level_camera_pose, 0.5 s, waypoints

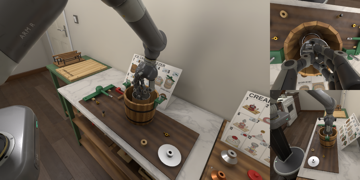R 61 420 614, -11 99 9, -74 -14 65, 7, tips 0 -13 175, 30 5 176, 0 17 179, -30 4 176. Base. Camera 627, 2 56 83, 100 -4 0
R515605404489599509426486565007t500500500i500500500m500500500r500500500 B500500500

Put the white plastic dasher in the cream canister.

R515601403489599508426486565012t500498499i500502500m500501500r500502500
